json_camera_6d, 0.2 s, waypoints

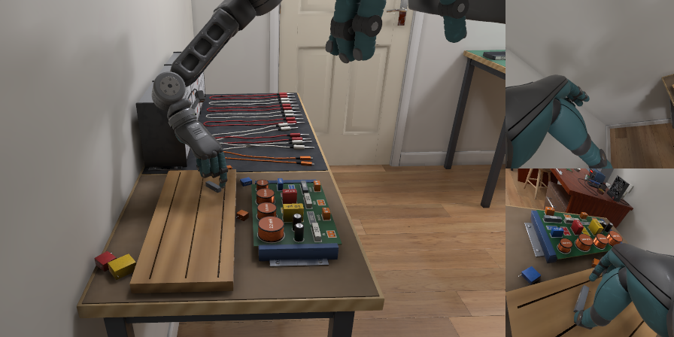R -94 21 974, 9 86 50, 67 32 -67, 37, tips 15 11 125, 15 82 126, 6 43 74, -10 40 66. L 119 -107 326, 1 89 45, 90 -21 38, 96, tips 15 12 123, 21 -106 124, 4 -106 125, -13 -107 122. Base. Camera 514, -1 -89 -45
{"right": {"position": [-0.094, 0.021, 0.974], "rotation": [0.741, -0.392, 0.545, 0.666, 0.323, -0.673], "gripper": 0.037, "thumb": [0.015, 0.011, 0.125], "index": [0.015, 0.082, 0.126], "middle": [0.006, 0.043, 0.074], "ring": [-0.010, 0.040, 0.066]}, "left": {"position": [0.119, -0.107, 0.326], "rotation": [-0.432, -0.406, 0.805, 0.902, -0.205, 0.381], "gripper": 0.096, "thumb": [0.015, 0.012, 0.123], "index": [0.021, -0.106, 0.124], "middle": [0.004, -0.106, 0.125], "ring": [-0.013, -0.107, 0.122]}, "base": [0.000, 0.000, 0.000]}

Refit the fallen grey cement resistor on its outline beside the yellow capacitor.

{"right": {"position": [-0.093, 0.019, 0.975], "rotation": [0.743, -0.233, 0.627, 0.667, 0.319, -0.673], "gripper": 0.037, "thumb": [0.015, 0.011, 0.125], "index": [0.015, 0.083, 0.126], "middle": [0.006, 0.043, 0.074], "ring": [-0.010, 0.041, 0.066]}, "left": {"position": [0.119, -0.107, 0.326], "rotation": [-0.432, -0.406, 0.805, 0.902, -0.205, 0.381], "gripper": 0.096, "thumb": [0.015, 0.012, 0.123], "index": [0.021, -0.106, 0.124], "middle": [0.004, -0.106, 0.125], "ring": [-0.013, -0.107, 0.122]}, "base": [0.000, 0.000, 0.000]}
